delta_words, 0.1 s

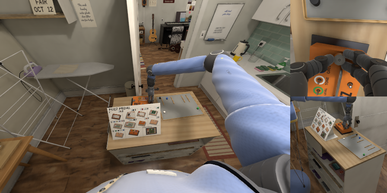R 51 789 694, 0 100 0, 13 0 -99, 17, tips 0 -21 175, 15 19 177, -15 17 177. Base. Camera 870, 0 73 68, 100 0 0

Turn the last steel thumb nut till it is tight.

R left 1 down 1 ccw 23 open 1t500501500i500502501m500500500 B500500500
